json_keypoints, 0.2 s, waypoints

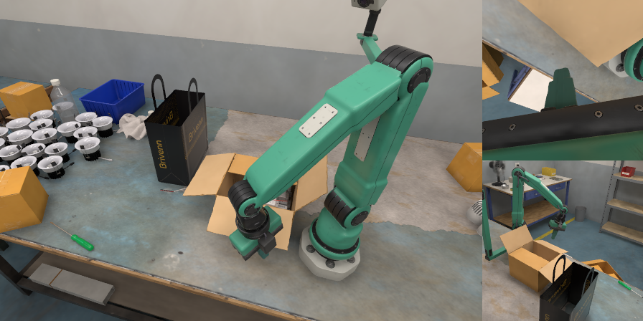R 184 140 908, -20 -15 -97, -59 -77 25, 0. Camera 167 494 1472, 17 -76 -63, -97 -24 3
{"arm": {"points": [208.6, 158.8, 1024.2, 190.3, 148.0, 905.7, 178.4, 132.7, 910.6]}}

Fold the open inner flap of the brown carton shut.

{"arm": {"points": [207.6, 159.0, 1018.0, 188.9, 147.5, 899.6, 176.9, 132.3, 904.6]}}
